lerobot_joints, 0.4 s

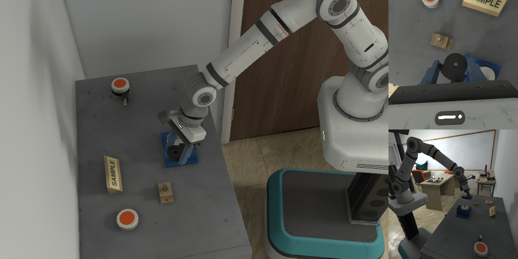R joints -27 33 95 8 31 -18, 627 304 113, 28 23 -93, 63 -78 0, 56. Torso joints 535. Base. Camera 509 1001 1094, 6 -62 -78, -100 -9 0
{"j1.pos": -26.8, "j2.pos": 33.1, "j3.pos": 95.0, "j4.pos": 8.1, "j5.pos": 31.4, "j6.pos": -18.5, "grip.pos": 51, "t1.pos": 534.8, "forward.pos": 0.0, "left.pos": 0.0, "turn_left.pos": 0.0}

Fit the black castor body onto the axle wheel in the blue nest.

{"j1.pos": -17.7, "j2.pos": 30.5, "j3.pos": 99.7, "j4.pos": 19.4, "j5.pos": 31.6, "j6.pos": -42.7, "grip.pos": 38, "t1.pos": 534.7, "forward.pos": 0.0, "left.pos": 0.0, "turn_left.pos": 0.0}
